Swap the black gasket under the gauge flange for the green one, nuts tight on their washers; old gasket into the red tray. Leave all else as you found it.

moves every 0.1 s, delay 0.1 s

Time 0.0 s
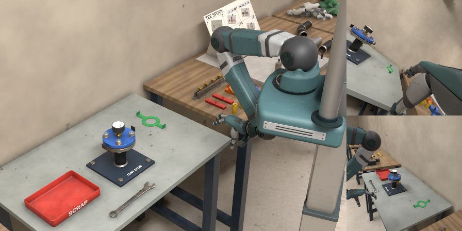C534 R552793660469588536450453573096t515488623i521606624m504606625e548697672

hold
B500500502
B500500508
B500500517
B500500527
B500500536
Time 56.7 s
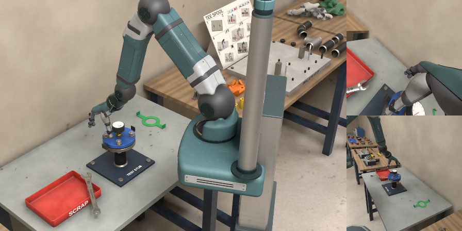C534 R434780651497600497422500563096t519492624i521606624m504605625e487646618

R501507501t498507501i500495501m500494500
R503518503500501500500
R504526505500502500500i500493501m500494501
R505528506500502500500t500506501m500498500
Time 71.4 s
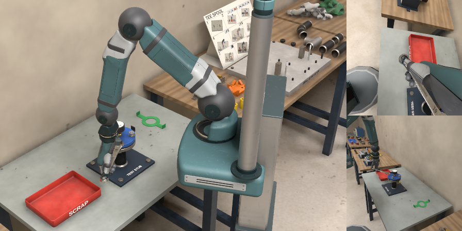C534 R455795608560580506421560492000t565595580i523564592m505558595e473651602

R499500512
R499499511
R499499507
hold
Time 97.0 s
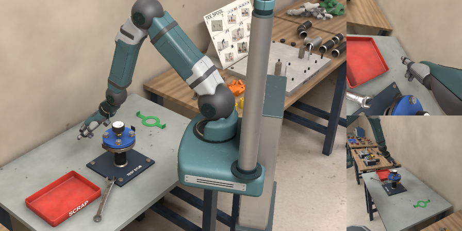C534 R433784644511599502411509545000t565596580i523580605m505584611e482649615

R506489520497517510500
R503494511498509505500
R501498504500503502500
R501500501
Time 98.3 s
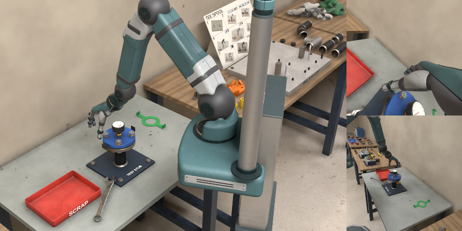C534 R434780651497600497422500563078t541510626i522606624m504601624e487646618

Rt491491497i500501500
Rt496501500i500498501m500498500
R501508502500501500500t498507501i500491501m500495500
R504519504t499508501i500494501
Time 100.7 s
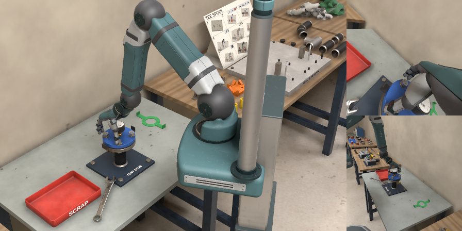C534 R442791659501600500425500566089t535493623i521597625m504597625e485654627

R536500538507499494500t488506501
R526497507t490504501
R501496478499499501500t486510502
R476499458494499505500t496503500
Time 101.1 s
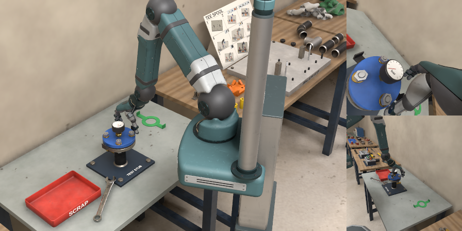C534 R458791673508599509425500566087t517494624i521596625m504597625e493653634

R458500448492499507500t499501500
R454501441491499507500t501499500
R460501462493499506500
R472503491i502495502
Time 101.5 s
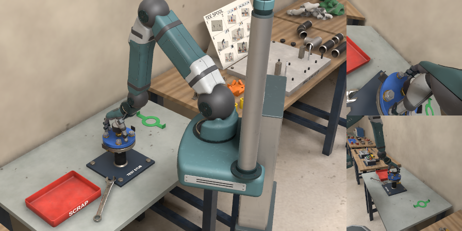C534 R445790656499600500424499565087t514497624i519602624m504597625e486652626

R495503519501500498500i500498501
R523501538506500495500
R541500550508500493500
R544499557510499493500t485505502
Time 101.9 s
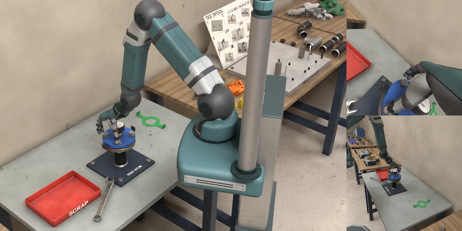C534 R442791659501600500424500565091t534491623i521597625m504597625e485654627

R537500538507499494500t491506501
R527497506t491504501
R502497478500499501500t485511502
R475499459494499505500t495504500
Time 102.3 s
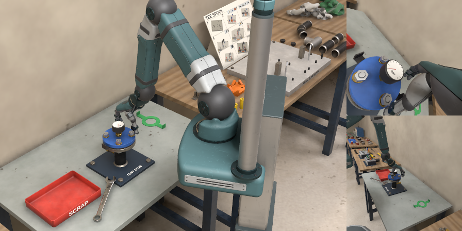C534 R458791673508599509425500566088t518494624i521596626m504597625e493653634

R458500448491499507500t498501500i501498500
R454501441490499507500t500499500i502496501
R461501462493499506500
R472503491i502494501
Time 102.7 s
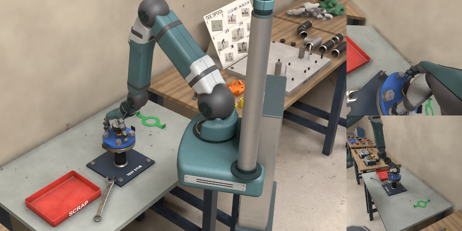C534 R445790656500600500424500565087t514497624i518602624m504597625e486652626

R496502519502500499500i500498500
R524501538506500495500
R541500550508500493500i500501500
R544500557509499492500t484503502
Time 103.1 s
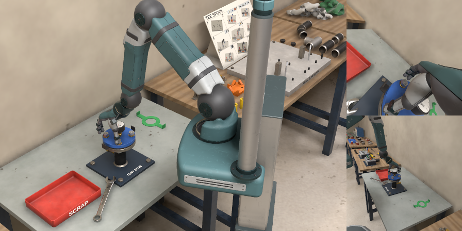C534 R442791659501600500424500566088t536493623i521596625m504597625e485654627

R531501544507499494500t488506501
R515500521t490503501
Rt480511503
Rt493506501
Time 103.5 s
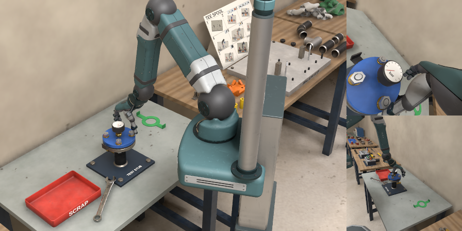C534 R456791675508599509425500566089t519492624i521597625m504597625e492654634

R499500500501499500500t498502500
Rt501500500
R502499497t502499500
R509498490
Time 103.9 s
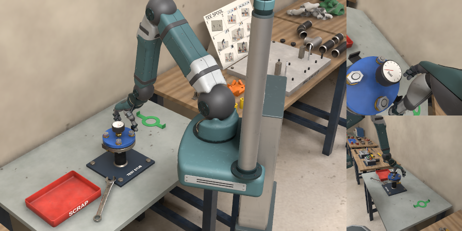C534 R456791676508599510424500565084t514498625i521597625m504597625e492654635

R508497479499500501500
R489498464495500504500
R466499453492500506500
R456502444490500507500i502494502
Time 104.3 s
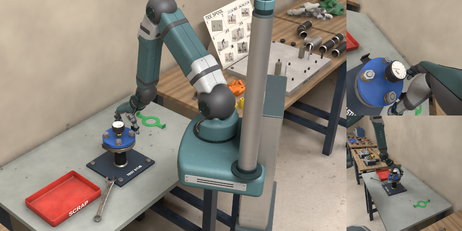C534 R456790669506599508424499565088t515497625i519602624m504597625e492652632

R457502450491500507500i501498501
R465501478
R481502504499499500500
R509501529504499497500i500499500
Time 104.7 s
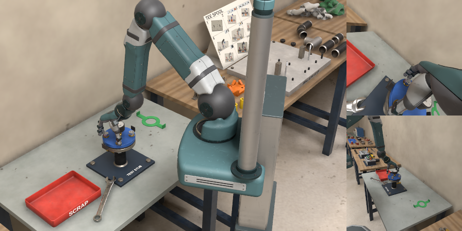C534 R440791652498600497424500565086t515497625i521598626m503599625e483653624

R534501544507500494500
R544500555509500493500t491502500
R540499551509499493500t483510502
R532499522t496503500
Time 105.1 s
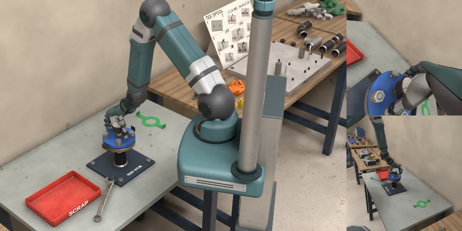C534 R450791668504600505425500566088t519494624i521597626m504597625e489654631

R516496493502499499500t487507502
R488499467497499503500t493506501
R465500453493499506500t498502500
R454501442491499507500t498500500
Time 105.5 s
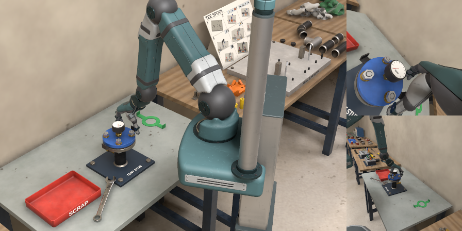C534 R456790669506600508425500566087t517496624i518601624m504597625e492652632

R456500448491500507500
R466501478
R482502505499499501500i502496501
R509501529504499497500
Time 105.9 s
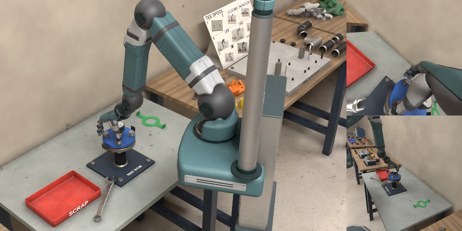C534 R440790652498600497425500566086t515496624i521598625m504599625e483653624

R534500544507500494500
R545500554509500493500t491502501
R540499552509499494500t481510503
R532499522506499495500t495503500
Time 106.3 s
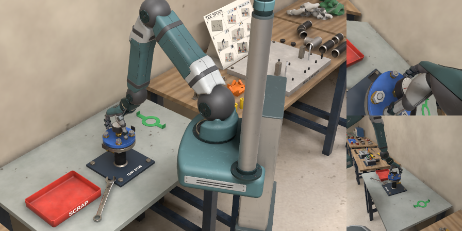C534 R450790667504600505425500566088t519494624i521597626m504597625e489654631

R515497492502499499500t487509502
R488499466497499503500t494506501
R465499453493499506500t499501500
R456501443491499507500
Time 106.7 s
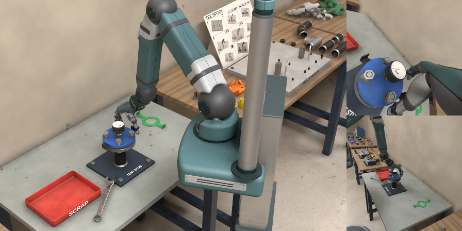C534 R456790669506600508425499566087t516497624i520602624m504597625e492652632

R457501449491500507500
R466501478
R482502505499499500500
R509501529504499497500
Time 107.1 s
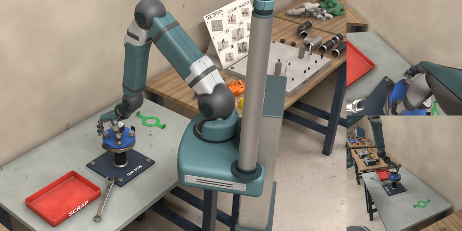C534 R440790652498600497424500566086t515497624i521597625m503599625e483653624

R534500544507500494500
R544500554509500493500t491502501
R540499552509499494500t485509503
R532499522505499495500t496503500
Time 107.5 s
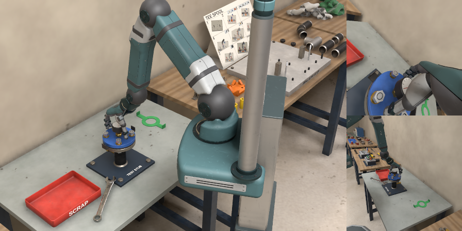C534 R450790667504600505424500566087t519494624i521597626m504597625e489653631

R515496492502499499500t483508502
R488498467497499503500
R466500453493499506500t498501500
R456501443491499507500t501500500
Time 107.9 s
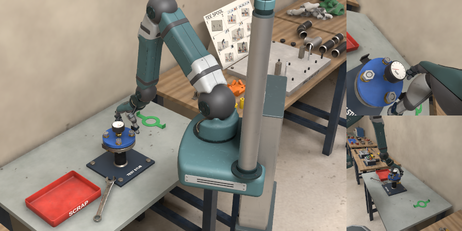C534 R456790669506600508424499566087t514497625i519601624m504597625e492652631

R457501449491500507500
R466501478
R482503505499499500500
R509501529504499497500
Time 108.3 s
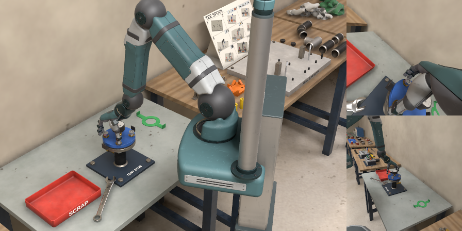C534 R440790652498600497424500565086t515497625i521597625m503599625e484653624

R533500544507500494500
R544499554509500493500t491502500
R538499554509499494500t482510503
R523501532
